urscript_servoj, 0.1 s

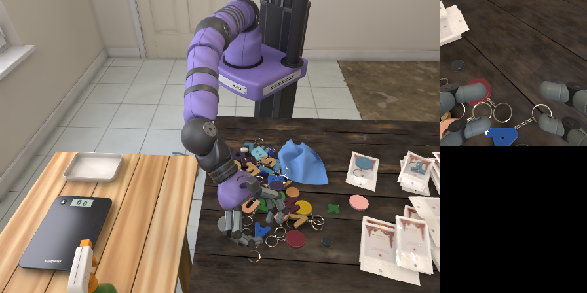R joints -30 74 28 39 21 48 21, 572 612 798, -9 73 -67, 100 5 -8, 48, tips 18 -32 131, 18 32 130, -18 32 131, -18 -32 130. Torso joints 417. Camera 869 831 1379, -47 -57 -67, -76 65 -3
servoj([-0.5249, 1.2841, 0.4888, 0.6838, 0.3608, 0.8320, 0.3627])
rq_move(158)
set_thumb([0.018, -0.032, 0.131])
set_index([0.018, 0.032, 0.130])
set_middle([-0.018, 0.032, 0.131])
set_ring([-0.018, -0.032, 0.130])
set_torso([0.417])

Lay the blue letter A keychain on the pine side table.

servoj([-0.5099, 1.2824, 0.5002, 0.6741, 0.3372, 0.9022, 0.2823])
rq_move(157)
set_index([0.018, 0.031, 0.130])
set_ring([-0.018, -0.031, 0.130])
